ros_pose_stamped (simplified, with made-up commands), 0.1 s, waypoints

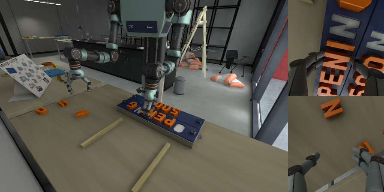R 466 -255 106, 0 -1 -100, 72 -69 1, 82, tips 0 -50 145, 12 49 146, -12 49 147. L 395 221 64, 1 1 -100, -100 -4 -1, 63, tips 0 42 145, 12 -36 146, -12 -40 146. Base. Camera 944 471 479, -78 -42 -46, -48 88 3
right_pose: {position: {x: 0.4662, y: -0.2552, z: 0.1055}, orientation: {x: 0.920, y: 0.392, z: -0.001, w: 0.006}}
right_gripper: {position: 0.0818}
right_thumb: {thumb_x: 0.0000, thumb_y: -0.0499, thumb_z: 0.1451}
right_index: {index_x: 0.0115, index_y: 0.0490, index_z: 0.1465}
right_middle: {middle_x: -0.0115, middle_y: 0.0489, middle_z: 0.1466}
left_pose: {position: {x: 0.3945, y: 0.2214, z: 0.0641}, orientation: {x: -0.723, y: 0.691, z: -0.001, w: 0.006}}
left_gripper: {position: 0.0629}
left_thumb: {thumb_x: 0.0000, thumb_y: 0.0418, thumb_z: 0.1450}
left_index: {index_x: 0.0115, index_y: -0.0362, index_z: 0.1464}
left_middle: {middle_x: -0.0115, middle_y: -0.0401, middle_z: 0.1462}
base: {forward: 0.0000, left: 0.0000, turn_left: 0.000}

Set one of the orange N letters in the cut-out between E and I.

right_pose: {position: {x: 0.5240, y: -0.3430, z: 0.0858}, orientation: {x: 0.990, y: 0.140, z: 0.002, w: 0.005}}
right_gripper: {position: 0.0824}
right_thumb: {thumb_x: 0.0000, thumb_y: -0.0503, thumb_z: 0.1451}
right_index: {index_x: 0.0115, index_y: 0.0496, index_z: 0.1465}
right_middle: {middle_x: -0.0115, middle_y: 0.0497, middle_z: 0.1465}
left_pose: {position: {x: 0.3941, y: 0.2217, z: 0.0742}, orientation: {x: -0.726, y: 0.688, z: -0.004, w: 0.005}}
left_gripper: {position: 0.0811}
left_thumb: {thumb_x: 0.0000, thumb_y: 0.0503, thumb_z: 0.1450}
left_index: {index_x: 0.0115, index_y: -0.0483, index_z: 0.1464}
left_middle: {middle_x: -0.0115, middle_y: -0.0483, middle_z: 0.1462}
base: {forward: 0.0001, left: -0.0006, turn_left: 0.000}
